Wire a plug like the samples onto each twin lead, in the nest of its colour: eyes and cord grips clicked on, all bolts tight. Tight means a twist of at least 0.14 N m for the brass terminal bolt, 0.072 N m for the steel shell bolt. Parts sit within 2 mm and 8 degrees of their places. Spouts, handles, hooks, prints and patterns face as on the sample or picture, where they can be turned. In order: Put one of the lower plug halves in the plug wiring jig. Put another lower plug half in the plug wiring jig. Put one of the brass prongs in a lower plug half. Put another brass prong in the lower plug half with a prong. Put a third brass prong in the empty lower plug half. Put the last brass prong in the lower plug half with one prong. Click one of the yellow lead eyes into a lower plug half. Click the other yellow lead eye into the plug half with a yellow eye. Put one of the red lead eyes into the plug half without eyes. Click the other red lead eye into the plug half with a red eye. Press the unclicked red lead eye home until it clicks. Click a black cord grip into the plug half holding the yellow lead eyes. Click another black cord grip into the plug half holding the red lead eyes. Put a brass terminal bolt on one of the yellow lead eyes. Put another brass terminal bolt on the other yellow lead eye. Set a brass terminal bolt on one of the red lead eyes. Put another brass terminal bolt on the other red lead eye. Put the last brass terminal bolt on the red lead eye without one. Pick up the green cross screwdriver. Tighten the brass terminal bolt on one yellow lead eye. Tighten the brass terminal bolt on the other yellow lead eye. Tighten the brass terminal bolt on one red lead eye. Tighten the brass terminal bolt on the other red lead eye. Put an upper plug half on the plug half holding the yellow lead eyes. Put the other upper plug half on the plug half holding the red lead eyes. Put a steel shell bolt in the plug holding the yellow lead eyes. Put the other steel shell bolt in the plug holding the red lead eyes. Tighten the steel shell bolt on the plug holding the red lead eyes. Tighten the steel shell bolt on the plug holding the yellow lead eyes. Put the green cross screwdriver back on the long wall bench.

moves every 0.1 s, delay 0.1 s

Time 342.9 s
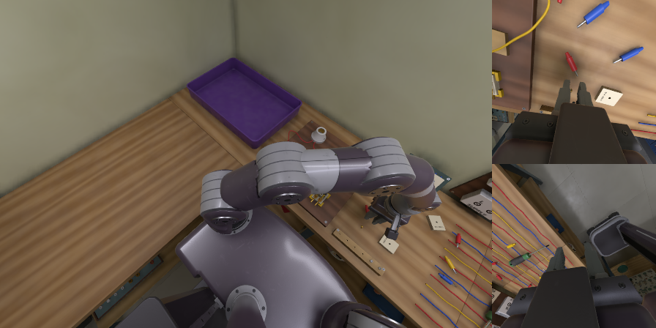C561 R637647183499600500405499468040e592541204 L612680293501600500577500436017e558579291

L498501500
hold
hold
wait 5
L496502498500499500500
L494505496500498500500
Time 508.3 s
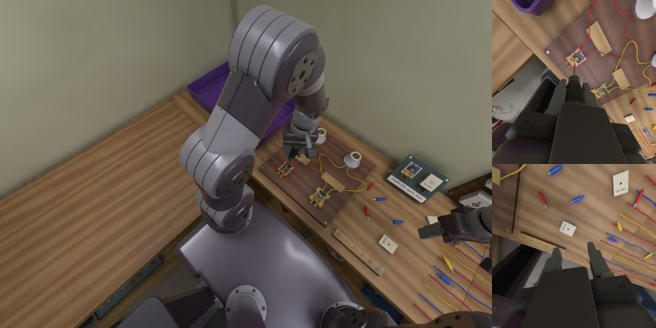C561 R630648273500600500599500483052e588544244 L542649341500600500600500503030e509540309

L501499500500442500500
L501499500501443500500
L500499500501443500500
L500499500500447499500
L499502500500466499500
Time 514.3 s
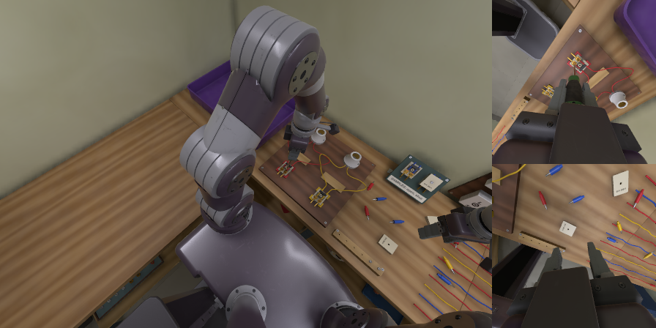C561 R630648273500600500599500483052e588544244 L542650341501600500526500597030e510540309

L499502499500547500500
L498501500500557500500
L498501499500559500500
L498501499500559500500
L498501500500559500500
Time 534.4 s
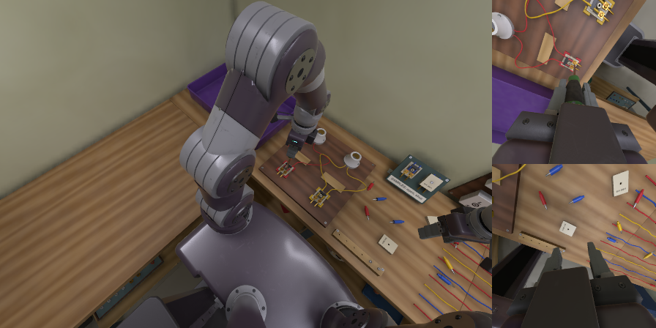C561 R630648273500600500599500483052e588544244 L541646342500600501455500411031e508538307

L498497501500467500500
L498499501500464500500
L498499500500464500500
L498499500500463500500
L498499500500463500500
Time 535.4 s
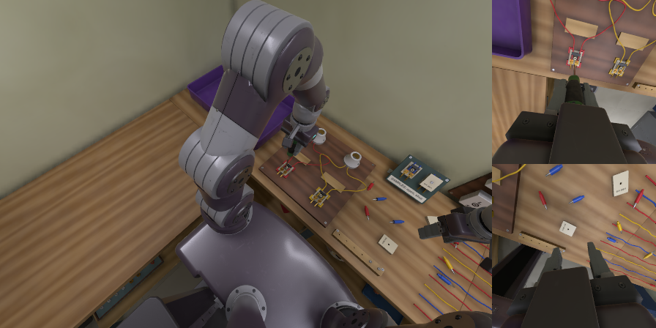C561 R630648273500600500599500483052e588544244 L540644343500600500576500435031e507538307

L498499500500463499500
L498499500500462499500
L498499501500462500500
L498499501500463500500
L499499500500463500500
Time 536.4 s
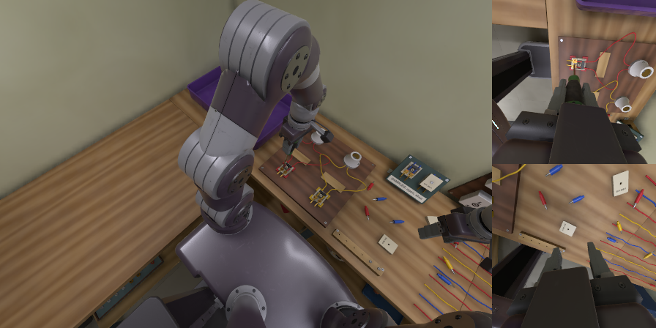C561 R630648273500600500599500483052e588544244 L539644344500600500575500566031e507538308

L499500500501476500500
L499501500501482500500
L499503499500489500500
L499504499500495500500
L499502500
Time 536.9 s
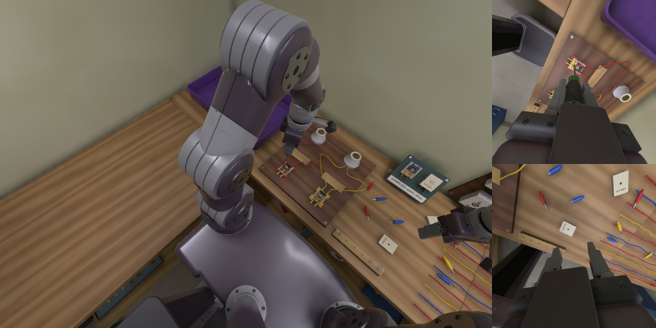C561 R630648273500600500599500483052e588544244 L539645344500600500542500591031e507538308

hold
hold
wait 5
L500502499500499500500
L500505500
L500505500
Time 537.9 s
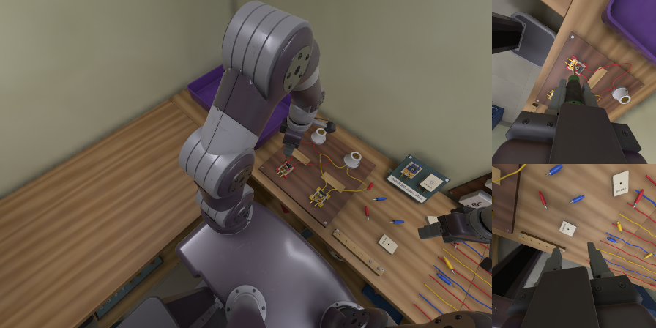C561 R631648273500600500599500483052e588544244 L539647344500600500541500591031e508539309

L500503500
L499502499
L499502499
L499503499
L499503499
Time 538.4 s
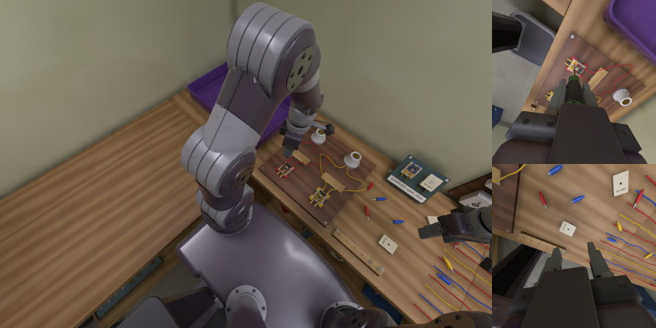C561 R630648273500600500599500483052e588544244 L539649344500600500541500591031e509540310

hold
L499501499
hold
hold
L499501499500524500500
L499501499500547500500
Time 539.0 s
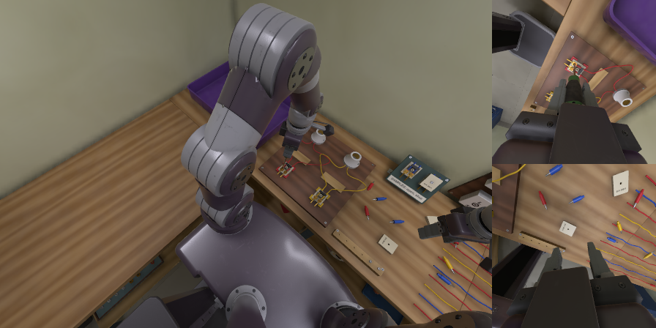C561 R631648273500600500599500483052e588544244 L539650344500600501545499589031e509540311

L498501499500555500500
L498501499499556500500
L498501499499556500500
L498501499500556500500
L498501499500556500500
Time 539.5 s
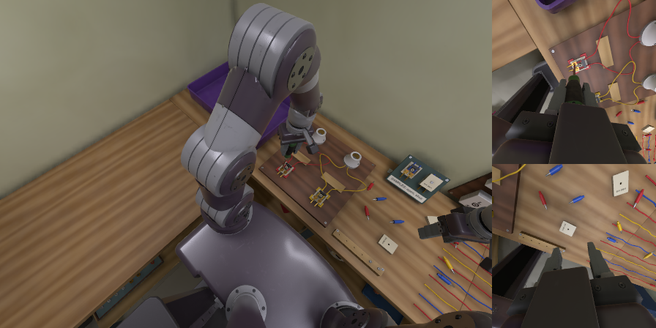C561 R631648273500600500599500483052e588544244 L539650344500600500600500506031e509540311

L498501500500556500500
L498501500499556500500
L499501500499556500500
L499501500500556500500
L499501500500556500500
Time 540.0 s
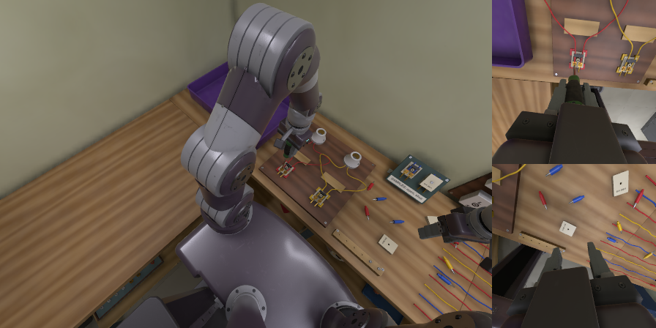C561 R631648273500600500599500483052e588544244 L538650345500600501554501416031e509540311

L499501500500555500500
L499501500500556500500
L499501500500557500500
L499501500500556500500
L500501500500556500500
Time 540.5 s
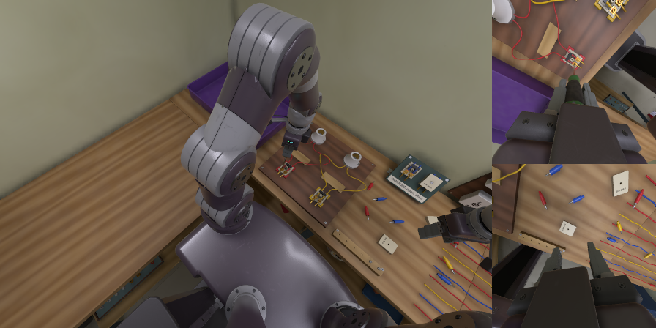C561 R631648273500600500599500483052e588544244 L538650345500600501453501412031e509540311

L500501500500556500500
L500501500500556500500
L500501500500556500500
L500501499500556500500
L500501499500552500500
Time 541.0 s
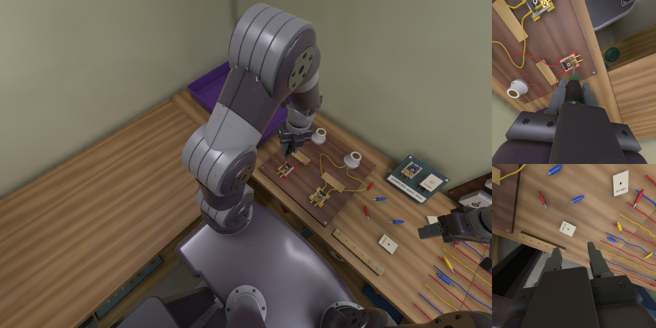C561 R631648273500600500599500483052e588544244 L539650345500600501400500498031e509540311

L499501499500532500500
L499501500500511500500
hold
L499501499500501500500
hold
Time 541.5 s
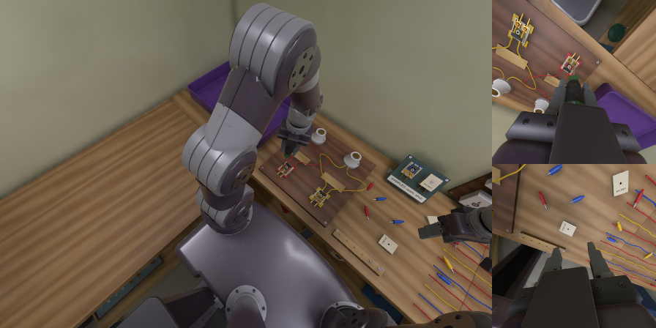C561 R631648273500600500599500483052e588544244 L539650345500600501407500536031e509540311

hold
L499498500500496499500
L499495500500488499500
L498495500500469500500
L498497499500452500500
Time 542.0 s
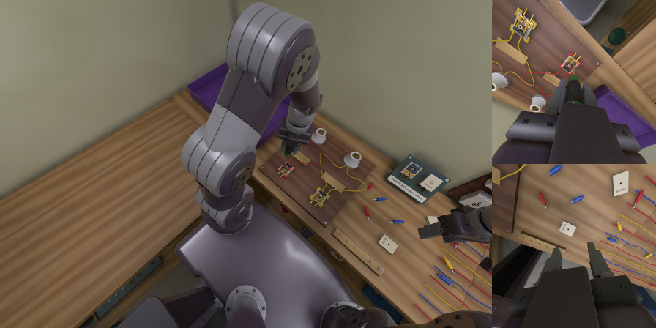C561 R631648273500600500599500483052e588544244 L539649345501600501403500522031e509540310

L498498499500445500500
L498499499500443500500
L498499499500443500500
L498499499500443500500
L499499499500443500500
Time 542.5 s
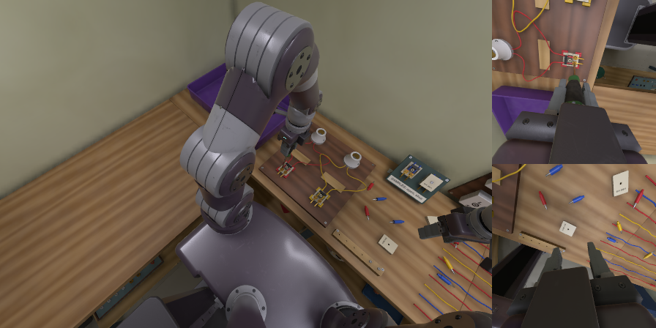C561 R630648273500600500599500483052e588544244 L538649345500600501433501426031e508539310

L499499498500443500500
L499499498500443500500
L499499498500442500500
L499499498500442500500
L500499499500443499500
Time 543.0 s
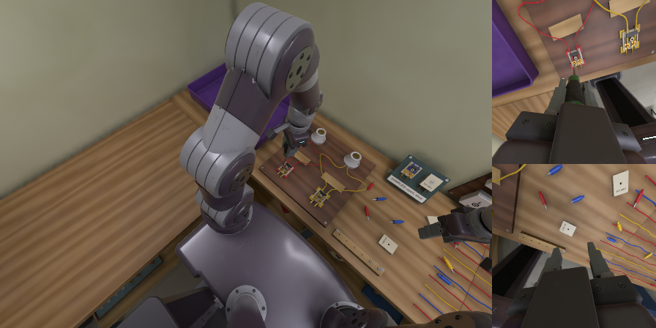C561 R630648273500600500599500483052e588544244 L538649344499600501536501407031e508539310

L500499499500443499500
L500499499500443500500
L500500498500443500500
L501500499500444500500
L500499499500443500500
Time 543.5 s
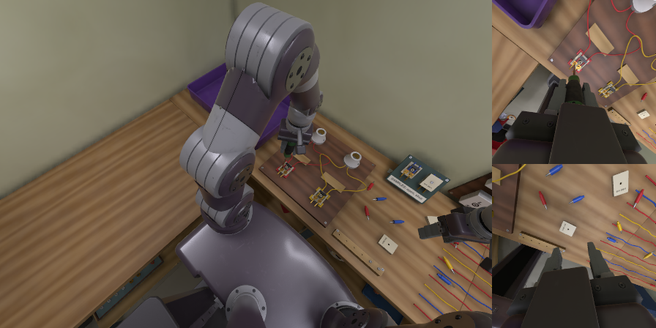C561 R630648273500600500599500483052e588544244 L538649344500600500599500488031e508540310

L500499499500443499500
L500499500501442499500
L500499500500443500500
L500499500500443500500
L500499500500446500500
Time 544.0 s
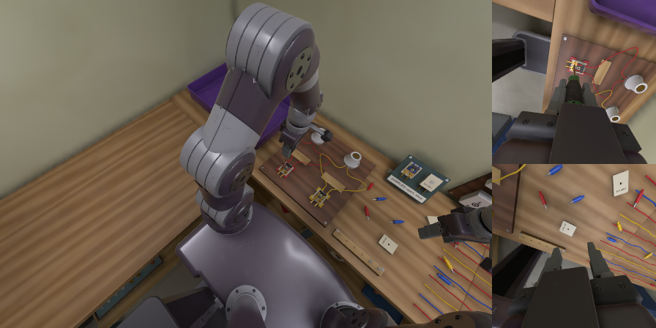C561 R631648273500600500599500483052e588544244 L539649344500600500556500583031e508540310

L500502500500467500500
L500505499501493500500
L499504499501523500500
L499501499500547500500
L498501499500557500500
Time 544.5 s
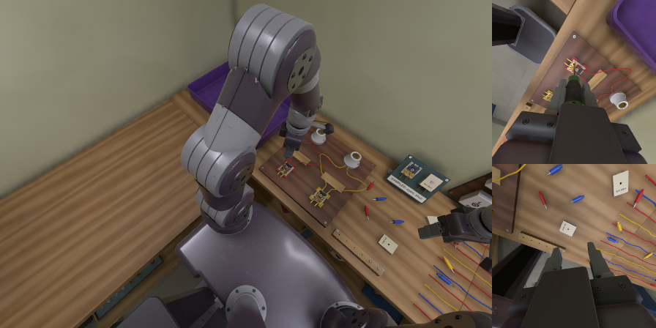C561 R631648273500600500599500483052e588544244 L539650344500600501543499590031e509540311

L498501499500559500500
L498501499500559500500
L498501499500559500500
L498501499500560500500
L498501500500559500500
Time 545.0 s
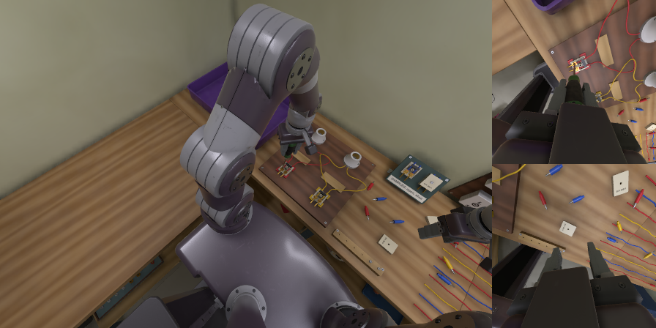C561 R631648273500600500599500483052e589544244 L538650344500600501600500502031e509540310

L498501500500559501500
L499501500500559501500
L499501500500559500500
L498501500500559500500
L499501500500559500500
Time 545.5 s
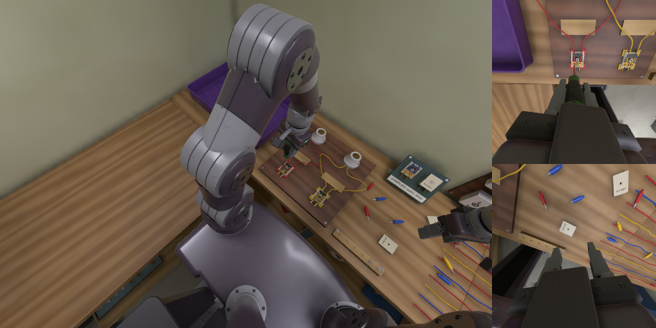C561 R631648273500600500599500483052e588544244 L538650345500600501546501411031e509540310

L499501501500559500500
L499501501500559500500
L500501500500560500500
L500501500500559500500
L500501500500559500500
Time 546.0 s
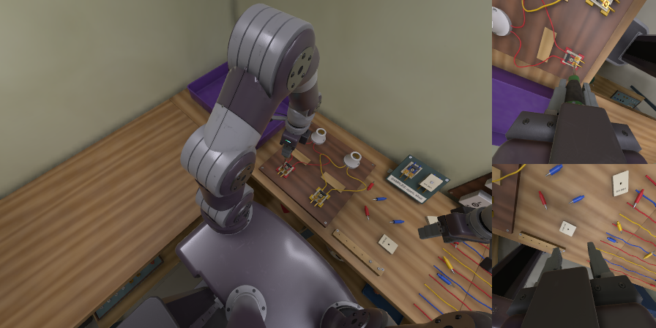C561 R631648273500600500599500483052e588544244 L538650345500600501441501420031e509540311

L500501500500560500500
L500501499500559500500
L500501499500559500500
L500501499500555500500
L499501499500535500500
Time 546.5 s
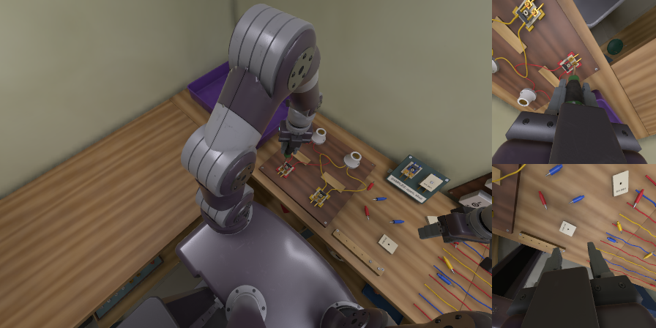C561 R631648273500600500599500483052e588544244 L539650345500600501401500517031e509540311

hold
hold
L499501500500501500500
hold
L499501499500500500500
L499498499500496500500
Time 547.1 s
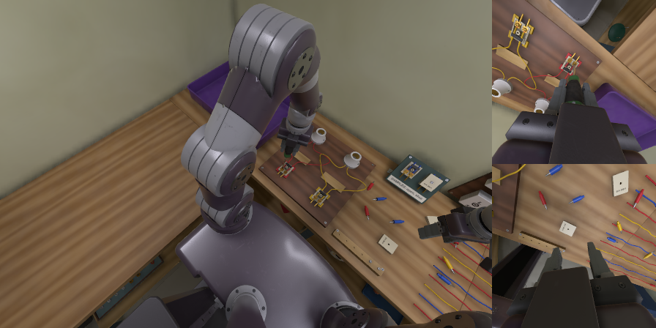C561 R631648273500600500599500483052e588544244 L539650345500600501407500536031e509540311

L499495500500489500500
L499494500500470500500
L498497499500452500500
L498499499500444500500
L498499499500443500500
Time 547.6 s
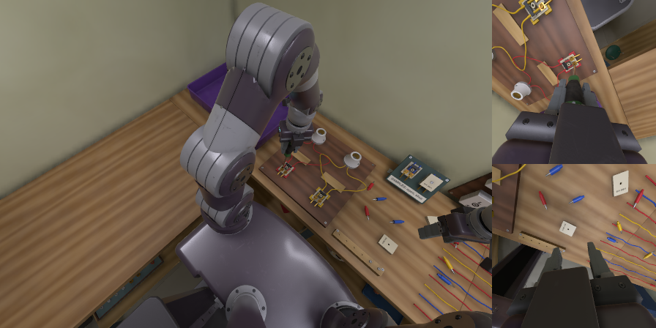C561 R630648273500600500599500483052e588544244 L539649345500600501402500482031e508540310

L498499499500443500500
L498499499500443500500
L499499499500443500500
L499499498500443500500
L499499498500443500500
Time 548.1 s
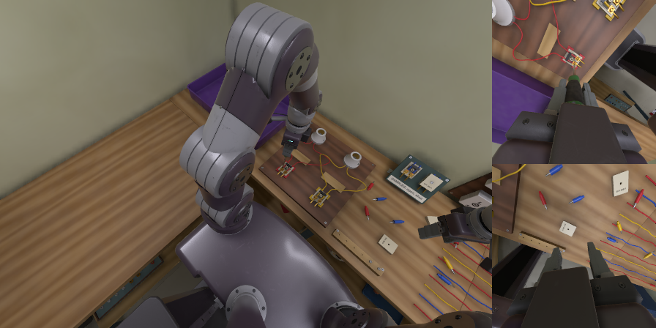C561 R630648273500600500599500483052e588544244 L538649345500600501471501404031e508540310

L499499498500443500500
L499499499500443500500
L500499499500443500500
L500499498500443500500
L500499498500444500500
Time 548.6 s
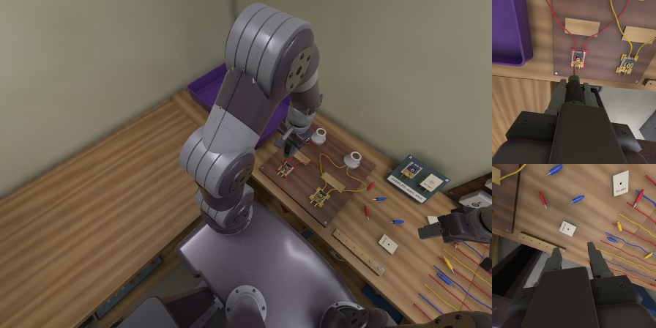C561 R630648273500600500599500483052e588544244 L538649344500600500572500430031e508540310

L500499499500443500500
L500499499500443500500
L501499499501442499500
L501499500501443499500
L500499500500443500500
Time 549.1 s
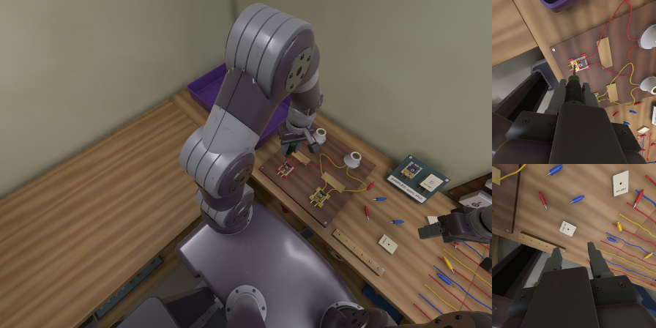C561 R630648273500600500599500483052e588544244 L539649344500600500595500532031e508540310

L500499500500443500500
L500500500500442500500
L500500500500447500500
L500502500501468500500
L499505499501494500500
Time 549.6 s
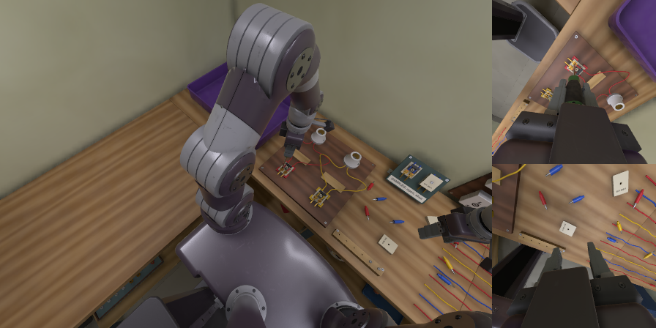C561 R630648273500600500599500483052e588544244 L539649344500600500522500597031e509540310

L499504498500523500500
L499502498500547500500
L498501499499557500500
L498501499499558500500
L498501499500559500500
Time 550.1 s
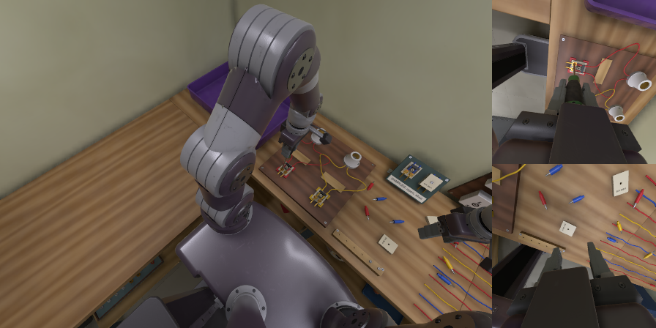C561 R631648273500600500599500483052e588544244 L539650344500600500577499564031e509540311

L498501499500559500500
L498501499500559500500
L498501500500560500500
L498501500500560500500
L498501500500559500500
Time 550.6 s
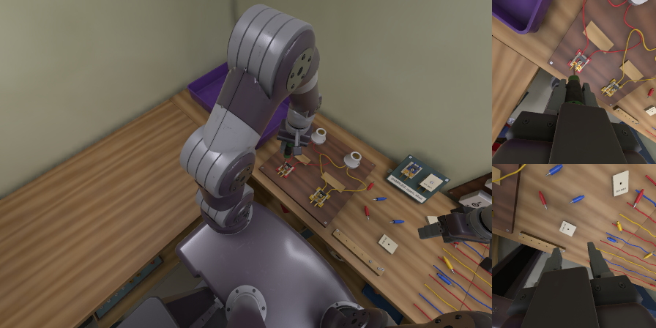C561 R631648273500600500599500483052e588544244 L538650344500600501591500459031e509540310

L499501500500559500500
L499501500500559500500
L499501500500559500500
L499501500500559500500
L499501500500559500500
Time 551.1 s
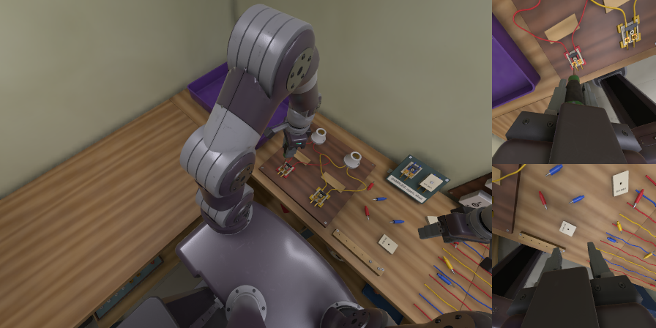C561 R631648273500600500599500483052e588544244 L538650345500600501503501400031e509540311

L500501500500559500500
L500501500500559500500
L500501500500560500500
L500501500500559500500
L500501500500559500500
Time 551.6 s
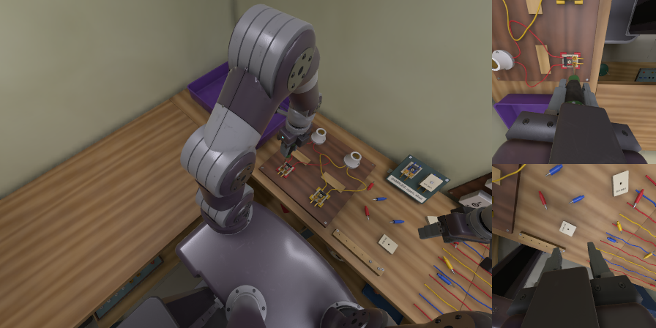C561 R631648273500600500599500483052e588544244 L539650345500600501412501453031e509540311

L500501499500559500500
L500501499500555500500
L499501499500535500500
hold
L499501499500503500500
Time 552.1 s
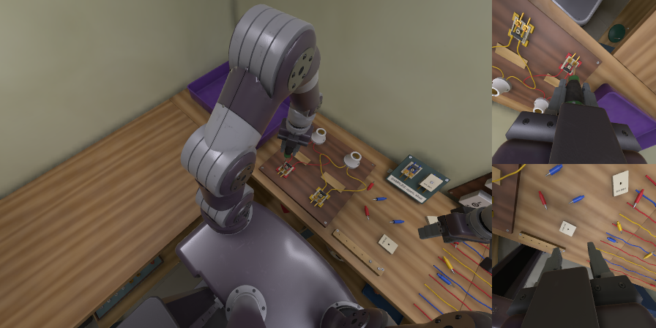C561 R631648273500600500599500483052e588544244 L539650345500600501407500536031e509540311

hold
hold
L499498500500496500500
L499495500500488500500
L499495500500470500500
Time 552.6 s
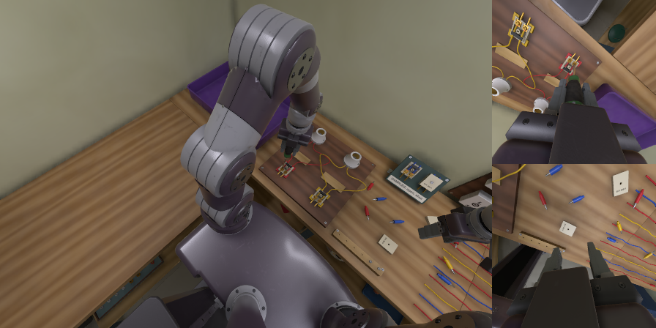C561 R631648273500600500599500483052e588544244 L539650345500600501405500532031e509540311

L498496499500452500500
L498498499500444500500
L498499499500443500500
L498499499500443500500
L498499499500443500500
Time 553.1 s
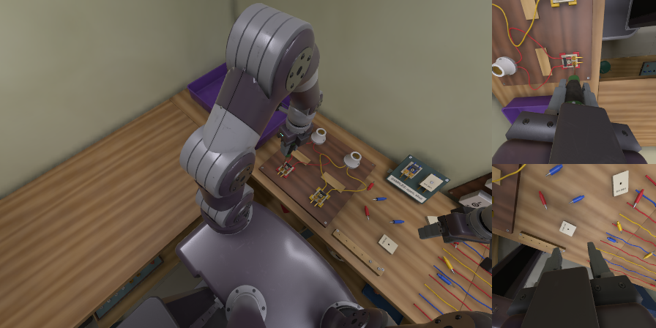C561 R630648273500600500599500483052e588544244 L538649345500600501418500443031e508540310

L499499499500442500500
L499499499500443500500
L499499498500443500500
L499499498500443500500
L499499499500443500500
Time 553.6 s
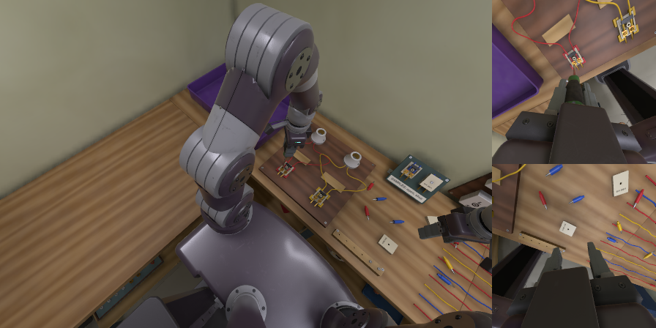C561 R630648273500600500599500483052e588544244 L538649345500600500514500401031e508540310

L500499499500443500500
L500500498500442500500
L500500498501443500500
L500499499501443500500
L500498499500443499500
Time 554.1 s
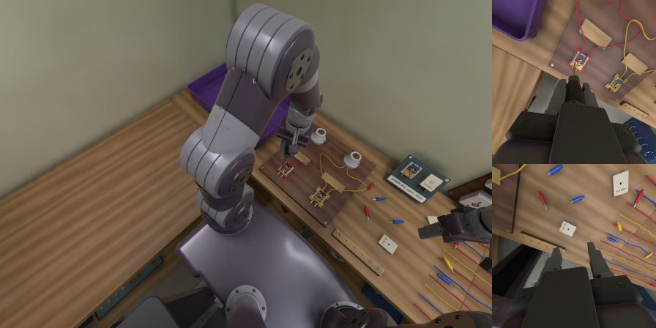C561 R630648273500600500599500483052e588544244 L538649344500600501594501467031e508540310

L500499499500443499500
L500499499500443500500
L501499500500443500500
L501499500500442500500
L500499500500443500500
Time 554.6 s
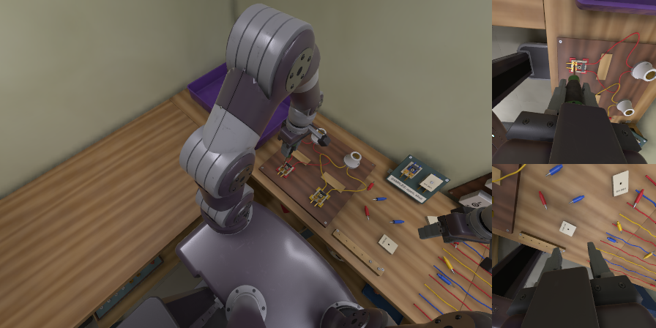C561 R630648273500600500599500483052e588544244 L539649344500600500572500569031e508540310

L500500500501447500500
L499503500501467500500
L499505499500493500500
L499503499500523500500
L499502498500547500500
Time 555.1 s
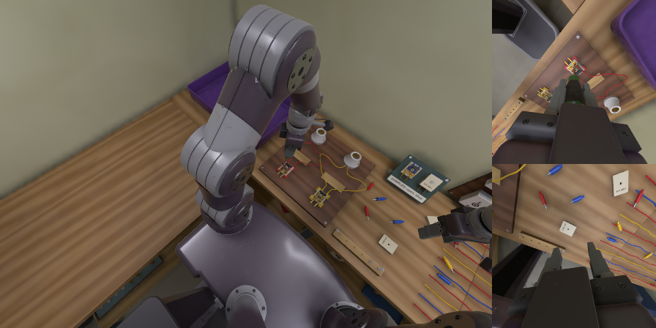C561 R631648273500600500599500483052e588544244 L539650345500600501526499597031e509540311

L498501498500557500500
L498501499500559500500
L498501499499559500500
L498501499499559500500
L498501499500559500500
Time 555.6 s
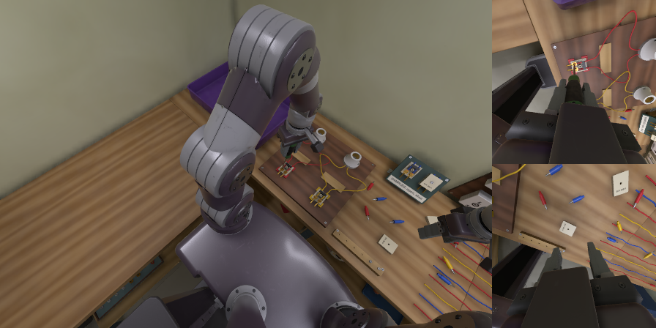C561 R631648273500600500599500483052e589544244 L539650344500600501597500524031e509540311

L498501500500559500500
L498501500500559500500
L499501500500559500500
L499501500500559500500
L499501500500559500500
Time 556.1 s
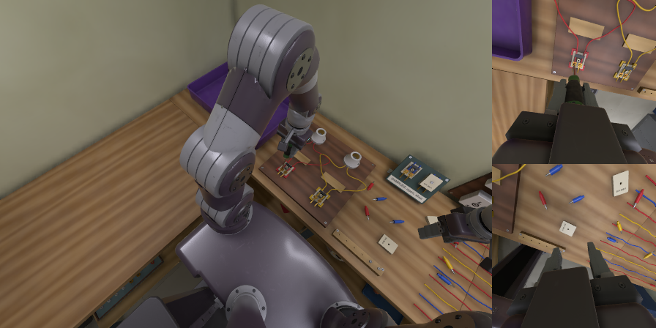C561 R631648273500600500599500483052e589544244 L538650344500600501564501423031e509540311

L499501500500559500500
L499501500500559500500
L499501501500559500500
L500501501500559500500
L500501500500559500500
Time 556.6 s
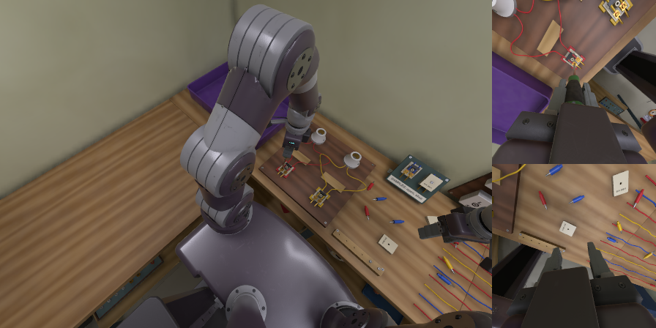C561 R631648273500600500599500483052e588544244 L538650345500600501459501409031e509540311

L500501500500559500500
L500501500500559500500
L500501499500559500500
L500501499500559499500
L500501499500555499500
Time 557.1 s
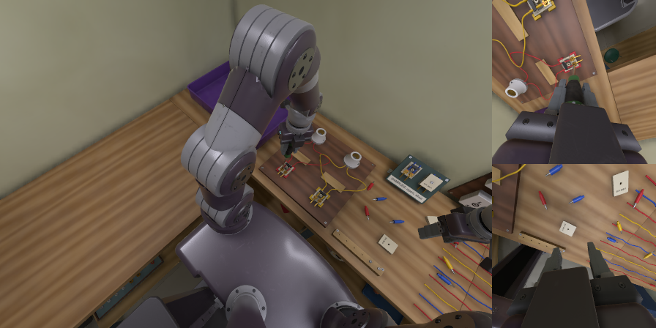C561 R631648273500600500599500483052e588544244 L539650345500600501400500496031e509541311

L499501499500534500500
L499501499500513500500
hold
hold
L499498499500495500500
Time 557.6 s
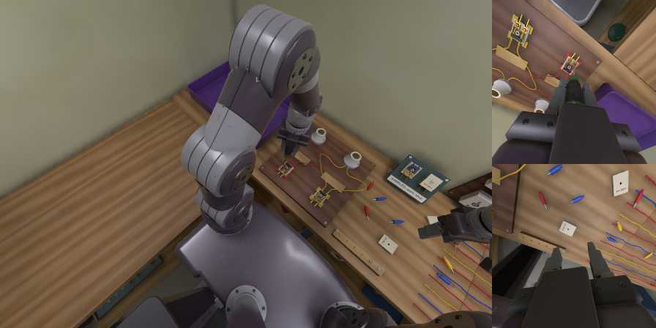C561 R631648273500600500599500483052e588544244 L539650345500600501407500537031e509541311

L499495499500488500500
L499495500500470500500
L498496500500452500500
L498498500500445500500
L498499499500443500500
